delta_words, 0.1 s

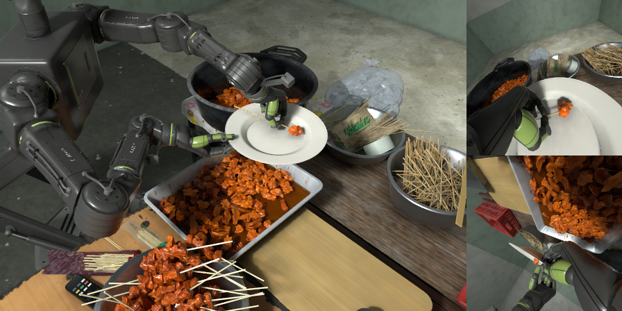R -24 671 829, 90 -42 7, 42 91 5, 5, tips 16 62 119, 21 80 126, 5 84 125, -13 82 123, -28 87 110. L 112 702 897, 20 96 -20, -45 -9 -89, 0, tips 17 -37 106, 20 -51 108, 6 -44 68, -10 -42 60, -22 -41 55. Camera 906, -1 67 74, 100 2 0

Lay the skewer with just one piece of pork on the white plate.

R up 2 tipright 1 close 5t505525483i500481497m500488498r500498500l500502500 L left 1 down 2 tipaway 0t500498499i501504498m500500500r500500500l500500500
